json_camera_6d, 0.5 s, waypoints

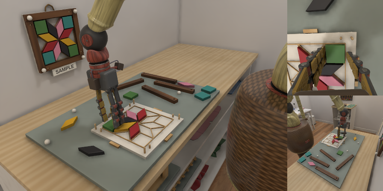R -114 79 749, 12 90 41, -80 -15 59, 56. Base. Camera 477, -4 -89 -46
{"arm": {"position": [-0.114, 0.079, 0.749], "rotation": [-0.593, 0.397, -0.701, -0.796, -0.155, 0.585], "gripper": 0.056}, "base": [0.000, 0.000, 0.000]}

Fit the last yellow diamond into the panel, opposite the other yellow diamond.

{"arm": {"position": [-0.183, 0.043, 0.748], "rotation": [-0.656, 0.377, -0.654, -0.749, -0.216, 0.626], "gripper": 0.042}, "base": [0.000, 0.000, 0.000]}
